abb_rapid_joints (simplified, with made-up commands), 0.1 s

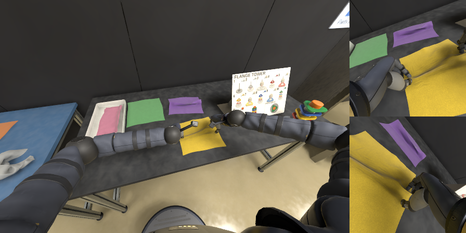R joints 70 66 -93 108 42 -49 53, 535 -314 15, -1 -9 -100, 99 13 -2, 18, tips 15 23 124, 15 70 125, 7 43 74, -10 40 66, -21 39 59. L joints 63 11 -91 97 24 -73 109, 511 -110 18, 3 -37 -93, -99 -14 2, 0, tips 13 -39 123, 17 -53 125, 7 -45 63, -10 -43 56, -22 -42 50. Torso joints 688. Base. Head -8 46. Camera 130 -11 581, 69 -10 -72, -14 -99 0
T_ROB_R: MoveAbsJ [69.6,65.8,-93.4,108.0,41.7,-49.2,52.6], v10, fine, tool0;
T_ROB_R: g_MoveTo 18.3;
T_ROB_R: Set_thumb [15.2,23.3,124.3];
T_ROB_R: Set_index [14.9,70.0,125.1];
T_ROB_R: Set_middle [6.7,43.2,74.2];
T_ROB_R: Set_ring [-9.7,40.1,66.1];
T_ROB_R: Set_little [-21.3,39.4,59.3];
T_ROB_L: MoveAbsJ [63.1,11.1,-90.9,96.6,23.6,-73.4,109.0], v10, fine, tool0;
T_ROB_L: g_MoveTo 0.0;
T_ROB_L: Set_thumb [12.9,-39.4,123.3];
T_ROB_L: Set_index [16.8,-53.3,125.0];
T_ROB_L: Set_middle [6.8,-45.2,62.6];
T_ROB_L: Set_ring [-10.0,-42.8,56.0];
T_ROB_L: Set_little [-22.3,-42.3,50.4];
Set_torso [687.9];
Set_base [0.0,0.0,0.0];
Set_head [-8.1,45.9];

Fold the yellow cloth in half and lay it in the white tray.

T_ROB_R: MoveAbsJ [69.5,65.7,-93.4,107.8,41.7,-49.1,52.6], v10, fine, tool0;
T_ROB_R: g_MoveTo 14.5;
T_ROB_R: Set_thumb [15.2,28.2,124.3];
T_ROB_R: Set_index [15.0,65.8,125.0];
T_ROB_R: Set_ring [-9.8,40.1,66.2];
T_ROB_R: Set_little [-21.1,39.4,59.4];
T_ROB_L: MoveAbsJ [63.1,11.1,-90.9,96.6,23.7,-73.3,109.0], v10, fine, tool0;
T_ROB_L: Set_thumb [15.9,-46.3,121.3];
T_ROB_L: Set_index [17.5,-47.5,122.3];
T_ROB_L: Set_middle [6.8,-44.5,63.3];
T_ROB_L: Set_ring [-10.0,-42.9,55.9];
T_ROB_L: Set_little [-21.9,-42.4,50.2];
